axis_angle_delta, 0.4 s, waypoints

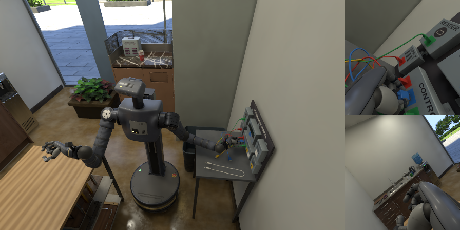R 505 -375 450, 63 -76 -16, -73 -65 23, 17, tips 17 24 106, 17 69 107, 6 43 74, -10 41 66, -21 39 60. L -86 757 92, -13 98 -17, 98 15 13, 2, tips 11 -35 124, 15 -65 126, 6 -41 76, -10 -43 56, -22 -42 51. Base. Camera 932 411 1142, -76 -16 -63, -18 98 -3

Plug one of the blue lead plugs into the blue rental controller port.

right position: 0.0 0.0 0.0; gripper: 1.7; thumb: -0.1 0.1 0.0; index: -0.1 0.0 0.0; middle: 0.0 0.0 0.0; ring: 0.0 0.0 0.0; little: 0.0 0.0 0.0
left position: 0.0 0.7 0.2; rotation: 0.67 0.20 0.71 0.4; gripper: 0.0; thumb: 0.7 -2.2 -0.9; index: 0.4 2.4 -0.9; middle: -0.1 0.2 0.9; ring: 0.0 0.0 0.0; little: 0.0 0.0 0.1
